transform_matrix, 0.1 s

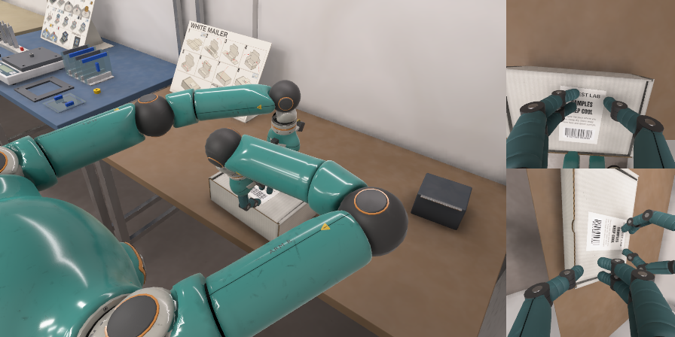R 500 -54 987, 52 5 -85, 85 5 53, 20, tips 0 -19 146, 12 18 147, -12 18 147. L 627 -23 956, 7 0 -100, -2 -100 0, 36, tips 0 27 146, 12 -24 146, -12 -28 148. Base. Camera -25 -481 1577, 60 52 -60, 66 -75 1
right matrix: -0.067 0.849 0.524 0.500 0.998 0.050 0.046 -0.054 0.013 0.526 -0.850 0.987; gripper: 0.020; thumb: 0.000 -0.019 0.146; index: 0.012 0.018 0.147; middle: -0.012 0.018 0.147
left matrix: 0.998 -0.016 0.069 0.627 -0.016 -1.000 0.003 -0.023 0.069 -0.004 -0.998 0.956; gripper: 0.036; thumb: 0.000 0.027 0.146; index: 0.012 -0.024 0.146; middle: -0.012 -0.028 0.148
base: 0.000 0.000 0.000

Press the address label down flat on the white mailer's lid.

right matrix: -0.128 0.839 0.530 0.493 0.992 0.105 0.074 -0.101 0.006 0.535 -0.845 0.996
left matrix: 0.997 -0.016 0.071 0.625 -0.016 -1.000 0.004 -0.033 0.071 -0.005 -0.997 0.957; gripper: 0.034; thumb: 0.000 0.025 0.145; index: 0.012 -0.025 0.146; middle: -0.012 -0.026 0.146
